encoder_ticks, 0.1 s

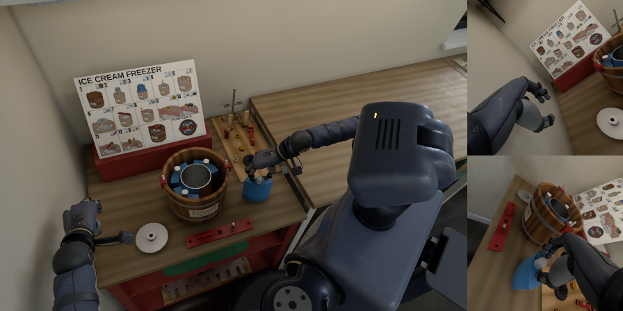R joints 24 68 -49 135 44 -53 25, 387 -186 150, 2 2 -100, 77 64 2, 33, tips 15 23 124, 24 70 125, 6 71 125, -10 40 66, -21 39 59. L joints 81 75 -86 103 92 -29 -7, 590 314 296, 29 -18 -94, -80 49 -34, 32, tips 14 -24 124, 24 -70 125, 6 -71 125, -10 -40 66, -21 -39 60. Torso joints 723. Base. Camera 105 395 1063, 36 -51 -78, -77 -64 6
2318,2817,1485,3581,2549,1448,2328,33,15,23,124,24,70,125,6,71,125,-10,40,66,-21,39,59,2967,2901,1069,3217,3100,1719,1967,32,14,-24,124,24,-70,125,6,-71,125,-10,-40,66,-21,-39,60,723,0,0,2048

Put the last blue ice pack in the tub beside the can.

2317,2816,1484,3580,2545,1449,2329,33,15,23,124,24,70,125,6,71,125,-10,40,66,-21,39,59,2967,2901,1069,3217,3100,1720,1967,32,15,-24,124,24,-71,125,6,-71,125,-10,-40,66,-22,-39,59,723,0,0,2048
